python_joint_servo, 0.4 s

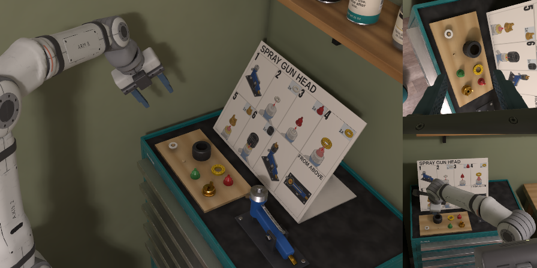R joints -24 3 103 -20 52 -34, 549 155 247, 46 -9 -88, 81 -36 46, 59. Torso joints 503. Camera -67 -661 980, 52 56 -65, 73 -68 1
arm.servo_j([-0.426, 0.051, 1.802, -0.352, 0.913, -0.588])
arm.gripper.move(0.059)
torso.move(0.503)

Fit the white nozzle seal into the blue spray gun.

arm.servo_j([-0.375, 0.112, 1.844, -0.194, 0.785, -0.335])
arm.gripper.move(0.040)
